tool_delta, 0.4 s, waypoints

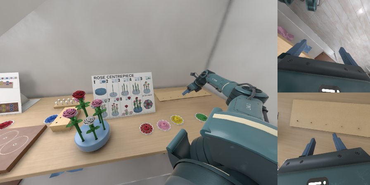R 395 383 666, -26 86 43, 85 0 53, 57. L -453 287 -89, 0 100 0, -73 0 -68, 110. Base. Head -43 30. Camera 476, 0 50 87, 100 0 0

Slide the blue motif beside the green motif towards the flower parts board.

R361523421505487492492 L500500501 B500500500 E500500
